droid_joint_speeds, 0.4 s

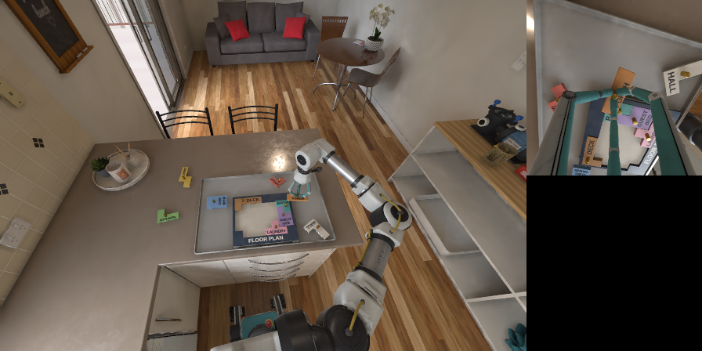R joints 91 55 -81 83 -92 98 50, 580 -306 82, 0 -1 -100, -93 37 -1, 7, tips 0 -9 198, 9 5 199, -10 5 199. Torso joints 343. Base. Camera 87 -25 960, 59 -12 -80, -20 -98 0

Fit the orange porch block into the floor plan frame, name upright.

[-0.01, -0.20, -0.01, 0.40, 0.05, 0.01, 0.50, 0.97, 0.000, 0.000, 0.000, 0.000, 0.000, 0.000, 0.000, 0.000, 0.000, 0.003, 0.000, 0.000, 0.000]
